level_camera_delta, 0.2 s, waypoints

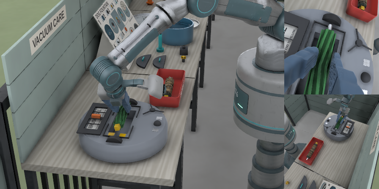R -72 852 1431, 21 83 52, 97 -12 -20, 26. Camera 1815, -1 49 87, 100 2 0

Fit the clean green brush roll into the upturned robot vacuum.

R499508500500504495488
